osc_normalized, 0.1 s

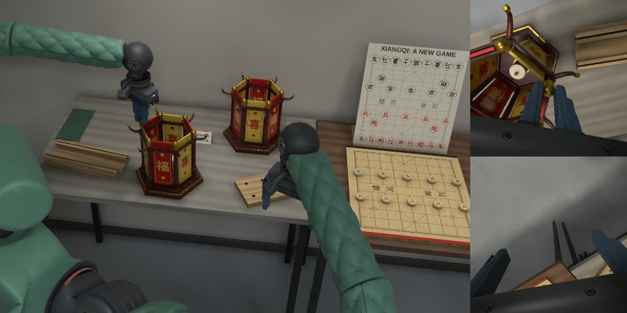R 499 -434 299, 0 0 -100, 0 100 0, 110. L 689 152 226, 0 0 -100, 13 99 0, 16. Base. Camera -432 -790 1256, 68 37 -63, 51 -86 4

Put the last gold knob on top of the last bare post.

[0.000, 0.000, 0.000, 0.000, 0.000, 0.000, -1.00, -0.001, 0.002, -0.016, 0.000, 0.000, 0.000, 1.00, 0.000, 0.000, 0.000]
